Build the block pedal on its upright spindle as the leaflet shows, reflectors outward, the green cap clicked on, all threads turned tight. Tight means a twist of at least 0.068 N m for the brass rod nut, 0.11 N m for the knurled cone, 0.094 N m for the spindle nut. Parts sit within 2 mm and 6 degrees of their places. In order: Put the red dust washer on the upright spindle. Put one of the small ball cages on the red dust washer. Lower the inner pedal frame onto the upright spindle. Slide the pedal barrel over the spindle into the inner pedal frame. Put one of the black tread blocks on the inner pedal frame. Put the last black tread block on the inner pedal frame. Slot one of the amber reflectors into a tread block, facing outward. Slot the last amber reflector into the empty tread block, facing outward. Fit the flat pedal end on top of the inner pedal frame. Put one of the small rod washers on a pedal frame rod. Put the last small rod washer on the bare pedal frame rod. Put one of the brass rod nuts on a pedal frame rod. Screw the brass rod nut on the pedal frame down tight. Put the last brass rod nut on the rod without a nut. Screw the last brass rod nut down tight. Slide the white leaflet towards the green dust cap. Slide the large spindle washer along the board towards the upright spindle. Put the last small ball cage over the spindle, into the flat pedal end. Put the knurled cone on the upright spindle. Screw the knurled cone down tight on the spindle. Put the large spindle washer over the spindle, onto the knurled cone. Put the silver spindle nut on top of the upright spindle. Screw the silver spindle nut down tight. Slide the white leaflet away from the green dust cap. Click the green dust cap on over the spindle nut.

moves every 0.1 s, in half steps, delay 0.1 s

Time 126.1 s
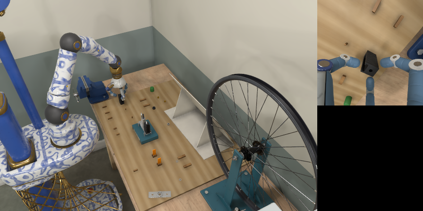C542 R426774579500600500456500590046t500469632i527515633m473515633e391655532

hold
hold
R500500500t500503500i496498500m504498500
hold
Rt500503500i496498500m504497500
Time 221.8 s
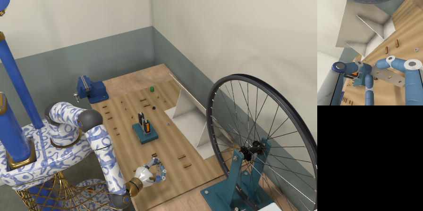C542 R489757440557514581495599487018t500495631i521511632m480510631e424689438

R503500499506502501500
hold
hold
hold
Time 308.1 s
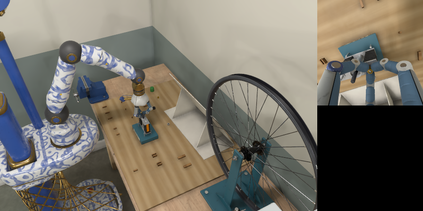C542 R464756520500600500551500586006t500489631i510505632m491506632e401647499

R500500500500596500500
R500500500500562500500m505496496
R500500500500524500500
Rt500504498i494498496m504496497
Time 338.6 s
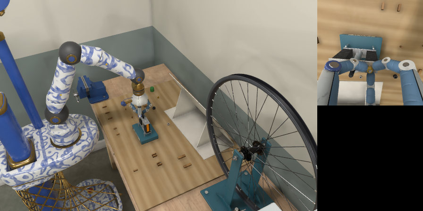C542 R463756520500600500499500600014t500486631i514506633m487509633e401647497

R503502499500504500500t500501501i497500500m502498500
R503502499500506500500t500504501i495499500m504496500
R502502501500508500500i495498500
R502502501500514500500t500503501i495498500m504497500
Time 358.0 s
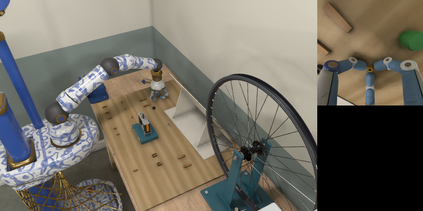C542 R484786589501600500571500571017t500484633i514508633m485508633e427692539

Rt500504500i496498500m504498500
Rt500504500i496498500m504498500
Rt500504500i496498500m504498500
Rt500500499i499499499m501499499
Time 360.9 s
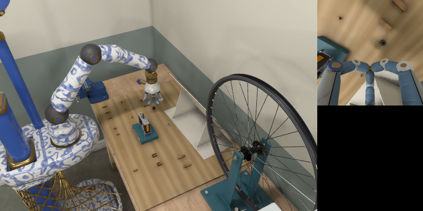C542 R478759545501600500587499549006t500489632i510505632m490505632e413657511

R487458405499516502500
R488458403499516502500
R488458403499516502500
R488458403499516502500
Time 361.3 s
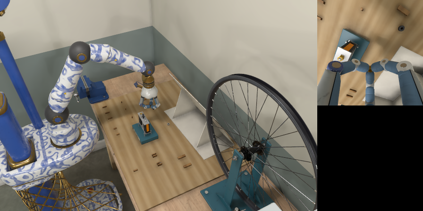C542 R476751528501600500592499539006t500489632i510505632m490505632e407651504

R488462406499516502500
R489480417499514502500
R490502434499512502500
R494518463
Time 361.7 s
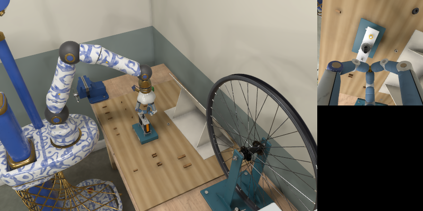C542 R473744508500600501596500529006t500489632i510505632m490505632e400647497

R498524486
R501518498498502499500
R500508500
hold
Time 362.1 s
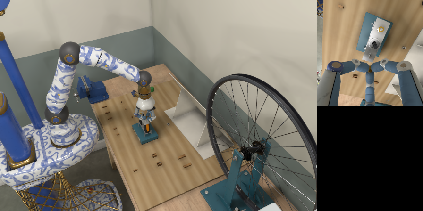C542 R473748503500600500597500526006t500489632i510505632m490505632e401647496

hold
hold
R498502504
R495506504
R493508505
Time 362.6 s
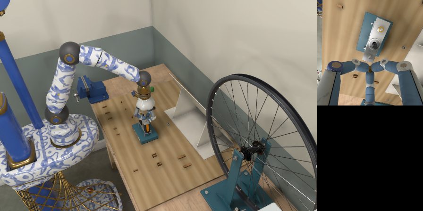C542 R472749503500600500597500525006t500489632i510505632m490505632e401647496

R493508505
R495508506
R495508506
R495508504t500502499i497497498m503497497
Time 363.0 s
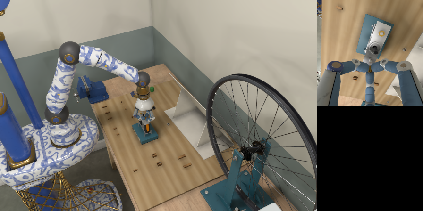C542 R471750505500600500597500525006t500489632i510505632m490505632e401647497

R496506503
R499506502
R500506500
R500506500
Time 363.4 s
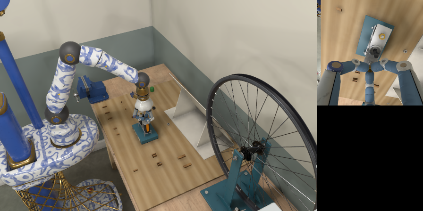C542 R470752505500600500597500525006t500489632i510505632m490505631e401647497

hold
R500502500
R500504500
R500504500
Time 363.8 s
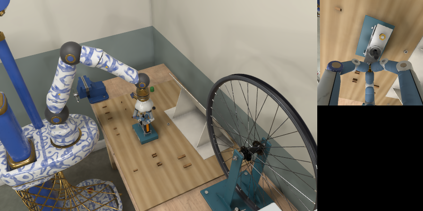C542 R470753505500600500597500525006t500489632i510505632m490505631e402647497

R500504500
R500506500
R500508500m503499499
R500510500
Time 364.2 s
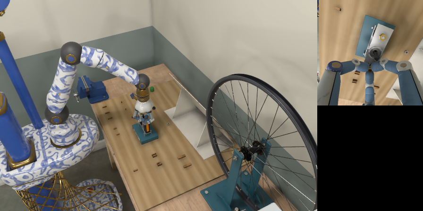C542 R470754505500600500597500525006t500489632i510505632m490505631e402648497

hold
R498504499
R500500500
hold
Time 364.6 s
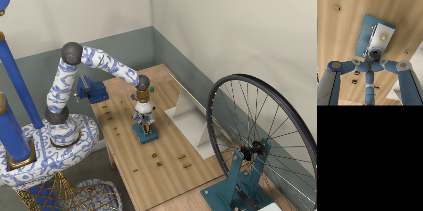C542 R470755505500600500597500525006t500489632i510505632m490505632e403648497

hold
hold
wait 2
R498500499500502500500t500503498i496498497m504497497
R498500499500510500500t500504498i494497496m506496496
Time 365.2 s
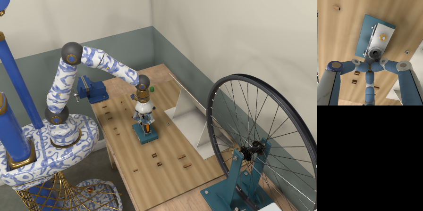C542 R471755505500600500597500525006t500489632i510505632m490505632e403648497

R500500500500536500500
R500500500500564500500t500504498
R500500500500578500500
R500500500500580500500
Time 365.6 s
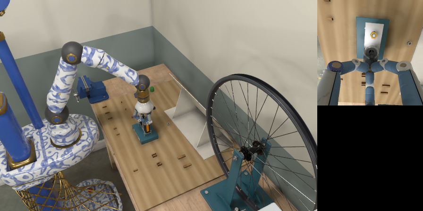C542 R470755505500600500599500486006t500489632i510505632m491505632e403648499

R500500500500580500500
R500500500500574500500
R500500500500548500500
hold
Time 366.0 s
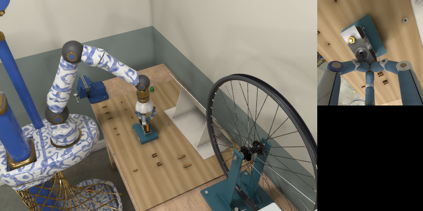C542 R470755505500600500580500441006t500489632i510505632m491505632e402648501

hold
hold
R500502500500496500500t500502499i497499498m503498498
R500504500500488500500t500499500i499500500m501500500
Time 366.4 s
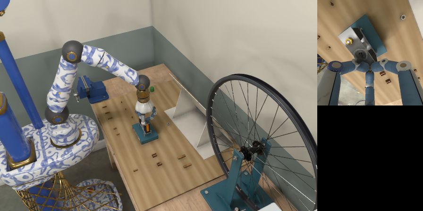C542 R470755505500600500580500440006t500489632i510505632m490505632e402648501

R500502500500454500500i501500500m499500500
R500502500500416500500t500498500i502501500m499501500
R500502500500396500500t500498500i502501500m498501500
R500500500500394500500t500498500i502501500
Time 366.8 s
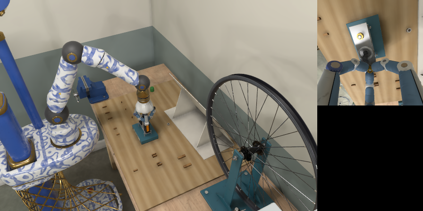C542 R470756505500600500597500478009t500487632i511506632m489505632e403648500

R500500500500394500500m499501500
R499500502502402501500
R500500500500438500500m499501500
R500500500500476500500t500499500i501501500m499501500
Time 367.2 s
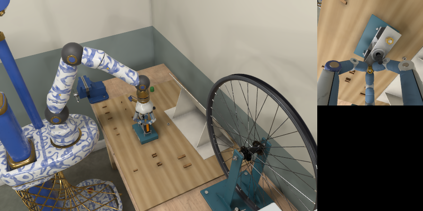C542 R470756505500600500588500547012t500486632i513507632m488506632e403648496

hold
Ri501501501
hold
Rt500502500i499499501m502499500
R500500500500504500500t500505501i497498501m504498501
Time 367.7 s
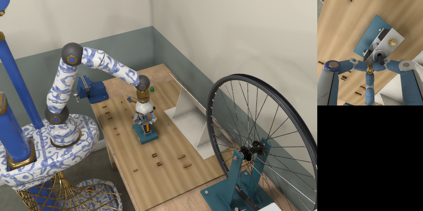C542 R470756505500600500586500551014t500485632i513507632m487507632e403648496

R498500499500506500500i496498501
R498500499500506500500t500504500i496498500m504498500
R500500500500514500500t500500499i499500499m501500499
R500500500500546500500t500502498i497498497m504498497
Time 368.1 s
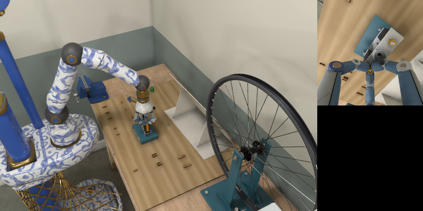C542 R470756505500600500589500546007t500489633i510506633m490506634e403648496

R500500500500582500500t500504497i494496495m506496495
R500498500498600499500t500505497i493496495m507495495
R500498500498604499500t500505497m507495495
R500498500500604500500i493497495
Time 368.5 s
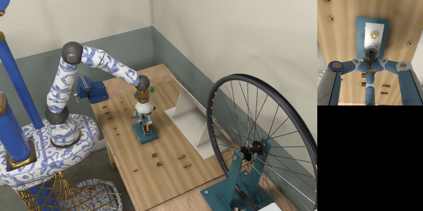C542 R470756505500600500598500482006t500489632i510505632m491505632e403648499

R500498500500596500500
R500498500500562500500
hold
Rt500504497i494497496m505496496
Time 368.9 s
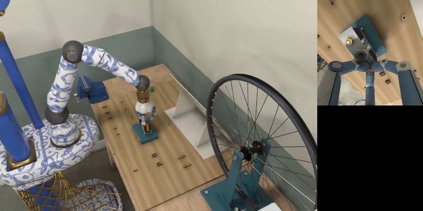C542 R470756505500600500580500440005t500489632i510505632m491505632e403648501

Rt500503498i495498497m504497497
hold
hold
R500500500500498500500t500502499i498499499m502498499
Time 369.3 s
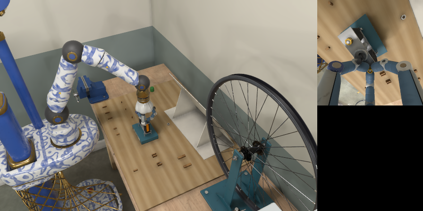C542 R470756505500600500580500440006t500489632i510505632m491505632e403648501

R501500498500488500500t500501500i499500500m501500500
R501498498500452500500t500499500i501500500m499500500
R500498500500416500500t500498499i501501499m499501499
R500500500500398500500t500497499i502501499m498501499
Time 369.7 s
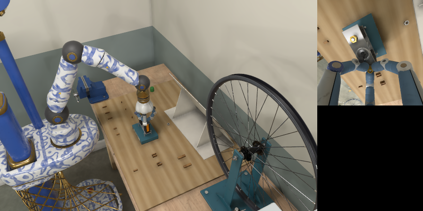C542 R470756505500600500595500468009t500488633i511506633m489506633e403648500

R500500500502394501500i502501499m498502499
R500500500502394501500t500498500i502501500
R500500500500402500500m499501500
R498500499500438500500
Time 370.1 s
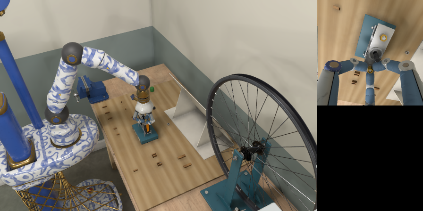C542 R471756505500600500591500542014t500485632i513507632m487507632e403648496

R499500502500476500500
R500500500
R500500500
hold
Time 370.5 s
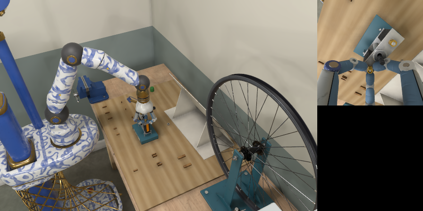C542 R470756505500600500586500551014t500485632i513508632m487507632e403648496

hold
R500500500500502500500t500504501i497498501m503498501
R498500499500506500500t500505501m504498501
R498500499500508500500t500505500i496498500m504498500
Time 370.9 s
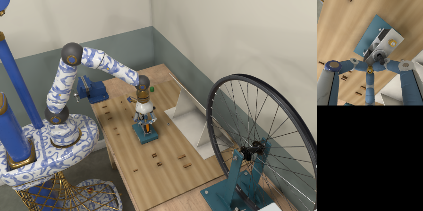C542 R470756505500600500587500550009t500488633i511507633m489506633e403648496

R500500500500514500500t500505500i496497500m501500500
R500500500500546500500t500501499i498499499m502498498
R500500500500582500500t500503497i496497496m505496496
R500500500500600500500t500503496i494497495m507495495
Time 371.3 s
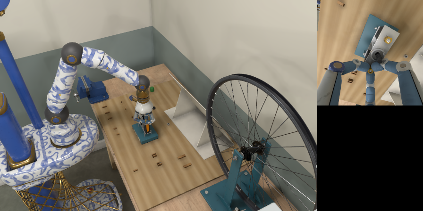C542 R470756505500600500598500519007t500489633i510506633m490506633e403648497

R500500500500602500500t500504497i494497495
R500498500498602499500t500505497i493497495m507495495
R500498500498596499500
R500498500500562500500
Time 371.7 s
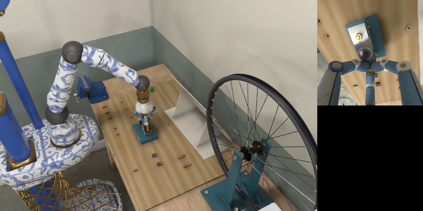C542 R470756505500600500586500448005t500490632i510505632m491506632e403648501

R498498499500524500500
Rt500504497i494498496m505496496
Rt500503498i495498497m504497497
hold
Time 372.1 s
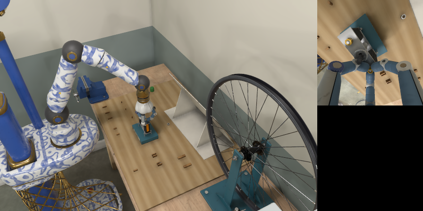C542 R470756505500600500580500440006t500489632i510505632m491506632e402648501

hold
hold
hold
hold
R500498500500498500500t500502499i497499499m502498499
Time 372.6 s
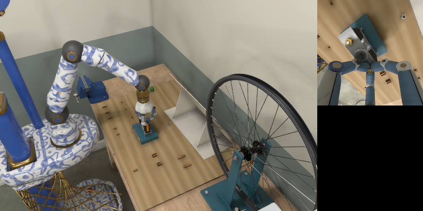C542 R470756505500600500580500440006t500489633i510505632m491506633e402648501

R500498500500488500500t500501500i499500500m501500500
R499498497500452500500t500499500i501500500m499500500
R499498497502416501500t500498499i502501499m499501499
R500498500502398501500t500497499i502501499m498501499
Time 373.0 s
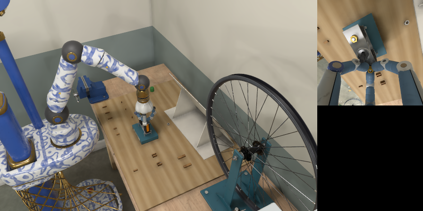C542 R470756505500600500592500460008t500488633i511506633m490506633e402648500

R500500500500396500500t500497499i502501499m498502499
R500500500500394500500t500498500i502501500m498501500
R499500502502400501500
R500500500500438500500
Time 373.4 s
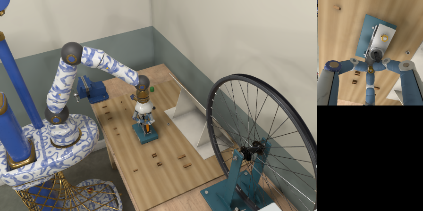C542 R470755505500600500591500542014t500485632i514508633m487508632e403648496

R500500500500476500500
hold
Ri500499500
hold
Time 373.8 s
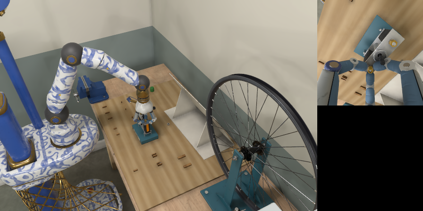C542 R470755505500600500586500552014t500485632i513508632m487507632e403648496

hold
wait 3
R500502500500504500500t500505500i496498500m504497500
R500502500500506500500
R500500500500506500500t500505500i496498500m504497500
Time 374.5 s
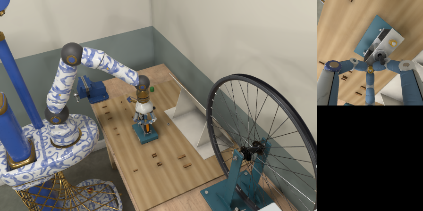C542 R470756505500600500586500550013t500486632i513507632m488507633e403648496

R500500500500514500500t500502500i500500501m500500499
R500500500500546500500t500501499i497499498m503498498
R499500502500582500500t500503497i494497495m506497495
R499500502498600499500t500504496i492496494m508495494
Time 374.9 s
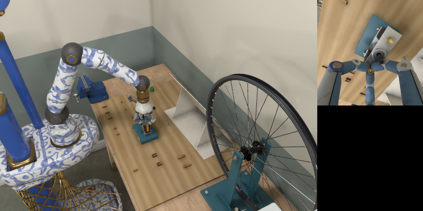C542 R470756505500600500593500536008t500489633i511506633m489506633e403648497

R500500500498604499500i493496495m507496495
R500498500500604500500
R500498500500596500500
R500498500500560500500i493497496
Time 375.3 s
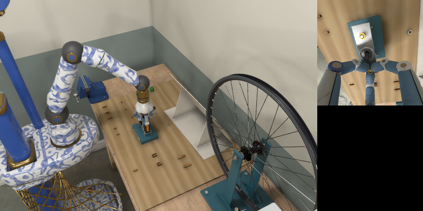C542 R470756505500600500593500463006t500490632i510505632m491505632e403648500

R500498500500522500500
R501498498500504500500t500503498i494498497m505497497
Ri495499498m504497498
Ri495499497
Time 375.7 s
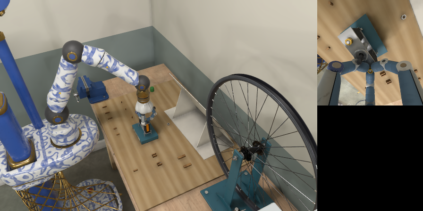C542 R470756505500600500580500439006t500489632i510505632m491505632e403648501

hold
Rt500502499i496499498m503498498
R500500500500496500500t500501499i499499499m501499499
R500500500500488500500t500499500i501500500m500501500
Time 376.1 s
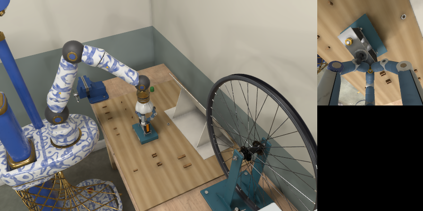C542 R470756505500600500580500440006t500489632i510506632m490505633e403648501

R500498500500454500500t500499500i501501500m499501500
R500498500500416500500t500498500i502501500m498501500
R500500500500398500500t500497500i502501500m498501500
R500500500502394501500i502501500
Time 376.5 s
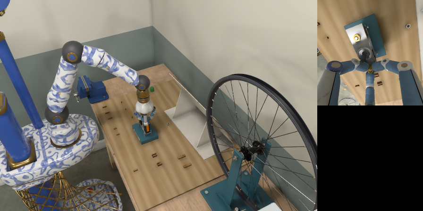C542 R470756505500600500595500468010t500488632i511507633m489506633e403648500

R500500500502394501500
R500500500500400500500m499501500
R498500499500436500500
hold
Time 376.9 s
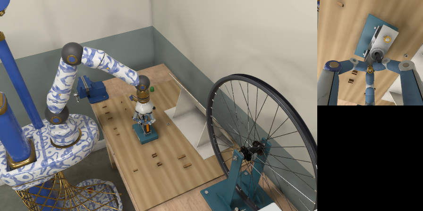C542 R470756505500600500591500542014t500485632i513507633m487507633e403648496

hold
hold
R499500502500504500500t500505500i496497500m505497499
R499500502500506500500
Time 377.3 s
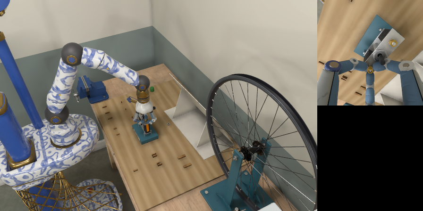C542 R470756505500600500586500551014t500485632i513508632m487508633e403648496

R500500500500506500500t500505500
R500500500500514500500t500499500i500499500m501500500
R500500500500546500500t500501498i497498497m503498497
R500500500500582500500t500504497i494497496m506496495
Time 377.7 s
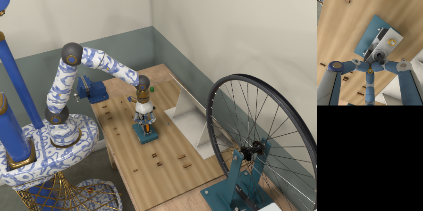C542 R470756505500600500591500542008t500488633i510506633m490506633e403648497

R500500500498600499500t500506496i493497494m507495494
R500498500498602499500t500505497i493497495
R500498500500604500500
R500498500500598500500
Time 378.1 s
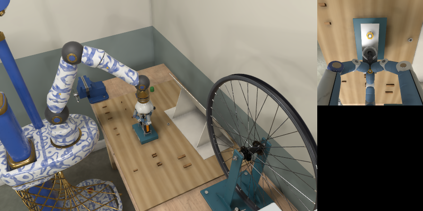C542 R470756505500600500596500473006t500489632i509505631m491506632e403648500

R500498500500562500500i494497496m506496496
hold
Rt500503498i495498497m505496497
R500500500500500500500i496499498m504497497
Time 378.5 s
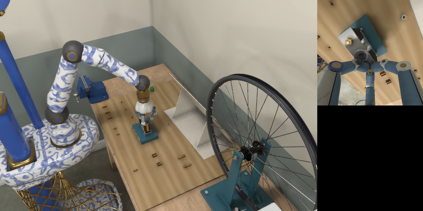C542 R470756505500600500580500440006t500489632i509505632m491506632e403648501

hold
hold
hold
hold
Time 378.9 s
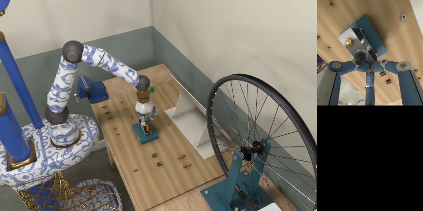C542 R470756505500600500580500440006t500489632i509505632m490506632e403648501

R498498499500496500500t500502499i497499498m502498498
R499498497500488500500t500501500i499500500m501500500
R501500498500454500500t500499500i501500500m499500500
R500500500500416500500t500498500i501501500m499501500
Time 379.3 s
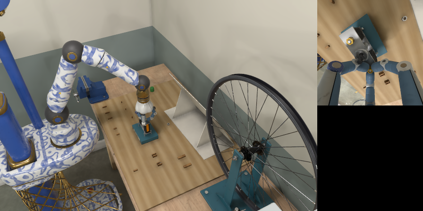C542 R470756505500600500584500446007t500489632i510506632m490506633e403648501

R500500500500398500500t500497499i502501499m498501499
R500500500502394501500
R500500500502394501500i502500500m498501500
R500500500500402500500t500499500i501500500m499501500
